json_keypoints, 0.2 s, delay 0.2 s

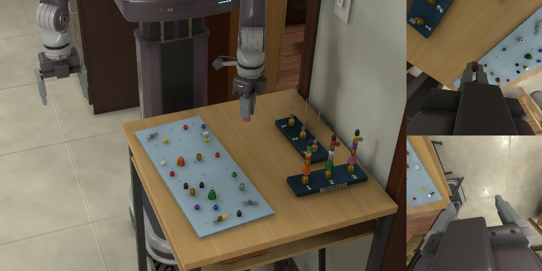R 315 -441 1025, 0 0 -100, 0 -100 0, 94. L 443 25 948, 0 0 -100, 63 -78 0, 13. Camera 1735 -584 1937, -75 28 -60, 34 94 1
{"right": {"points": [315.5, -441.0, 1145.2, 315.4, -383.8, 1025.3, 315.4, -497.8, 1025.1]}, "left": {"points": [443.0, 25.1, 1068.1, 452.8, 11.9, 948.2, 432.3, 37.4, 948.1]}}

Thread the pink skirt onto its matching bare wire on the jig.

{"right": {"points": [315.4, -441.0, 1145.1, 315.4, -384.0, 1025.1, 315.4, -498.0, 1025.2]}, "left": {"points": [477.6, 114.1, 1096.1, 487.7, 103.5, 976.1, 466.8, 125.3, 976.2]}}
